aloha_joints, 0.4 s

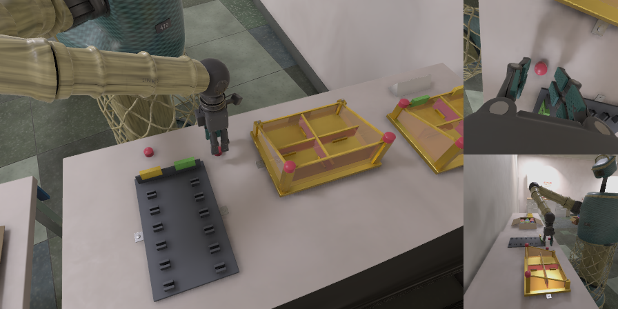R joints 121 41 49 130 -84 -61 18, 555 -136 59, 1 0 -100, 87 -49 1, 47. Torso joints 653. Base. Camera 953 -491 736, -40 42 -82, 74 68 -1
[2.105, 0.713, 0.855, 2.262, -1.466, -1.064, 0.318, 0.42, 0.653, 0.000, 0.000, 0.000]

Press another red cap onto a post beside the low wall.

[2.101, 0.710, 0.851, 2.260, -1.470, -1.061, 0.318, 0.42, 0.653, 0.000, 0.000, 0.000]
